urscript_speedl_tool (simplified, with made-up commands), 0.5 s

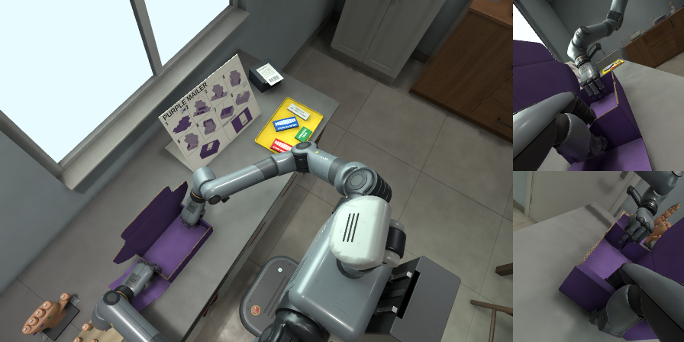R -149 1211 374, 5 100 6, -58 8 -81, 3, tips 16 37 123, 24 56 124, 6 57 123, -13 57 120. L -277 1194 179, 22 93 29, -35 36 -87, 0, tips 17 -41 123, 24 -54 125, 6 -45 64, -14 -43 56. Camera 1232, 6 90 44, 100 -6 0

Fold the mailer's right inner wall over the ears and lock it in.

right: speedl(in_tool([-0.001, -0.005, -0.006, -0.48, -0.01, 0.01]), a=5)
right: rq_move(255)
right: set_thumb([0.000, 0.000, 0.000])
right: set_index([0.000, 0.000, 0.000])
right: set_middle([0.000, 0.000, 0.000])
right: set_ring([0.000, 0.000, 0.000])
left: speedl(in_tool([0.000, 0.000, 0.000, 0.00, 0.00, 0.00]), a=5)
left: rq_move(255)
left: set_thumb([0.000, 0.000, 0.000])
left: set_index([0.000, 0.000, 0.000])
left: set_middle([0.000, 0.000, 0.000])
left: set_ring([0.000, 0.000, 0.000])
